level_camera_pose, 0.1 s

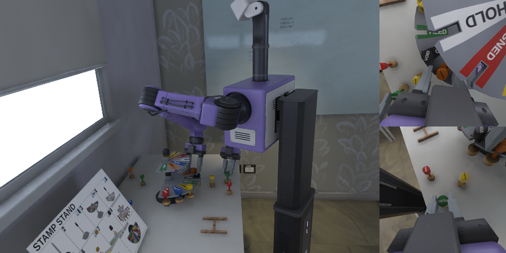R 143 669 1274, -26 75 -61, -92 0 39, 26. L -24 624 1246, -16 96 -25, -85 0 52, 49. Base. Camera 730, -2 31 95, 100 7 0
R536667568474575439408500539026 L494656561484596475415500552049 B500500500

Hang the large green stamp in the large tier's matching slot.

R536667568475575439408500539000 L494656561484595475415500552049
